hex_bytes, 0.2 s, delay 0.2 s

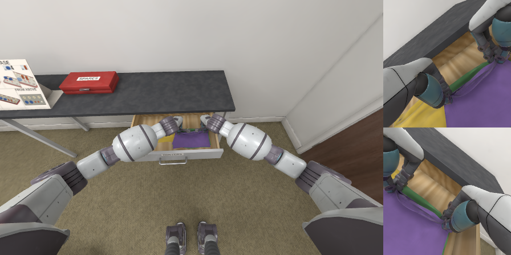R 87 761 496, 0 100 0, -14 0 99, 0, tips 20 46 155, 33 61 155, 5 60 154. L -84 763 488, 0 100 0, -7 0 -100, 0, tips 19 -41 155, 27 -60 154, 6 -60 153. Base. Head -2 56. Camera 1478, 0 83 56, 100 0 0

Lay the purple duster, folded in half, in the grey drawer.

800800800800800800FFF800800800800800800800800800800800800800800800FFF800800800800800800800800800800800800800800
